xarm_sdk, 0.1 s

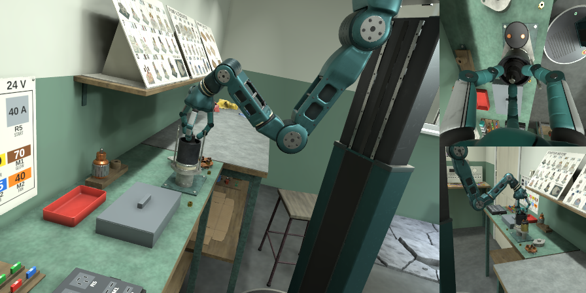R 430 -241 191, 7 -13 -99, -46 88 -15, 37, tips 0 -27 152, 23 14 152, -23 13 152. Base. Camera 746 628 462, -42 -85 -31, -91 38 18
arm.set_servo_cartesian([429.6, -241.0, 191.2, -171.6, 0.1, -152.5])
arm.set_gripper_position(215)
arm.move_thumb(0.0, -27.2, 152.4)
arm.move_index(23.5, 13.5, 152.4)
arm.move_middle(-23.2, 13.4, 152.1)
base.move(0.0, 0.0, 0.0)

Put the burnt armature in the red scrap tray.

arm.set_servo_cartesian([429.6, -241.1, 184.2, -171.4, 0.0, -152.5])
arm.set_gripper_position(217)
arm.move_thumb(0.0, -27.0, 152.8)
arm.move_index(23.6, 13.5, 152.1)
arm.move_middle(-23.6, 13.5, 152.3)
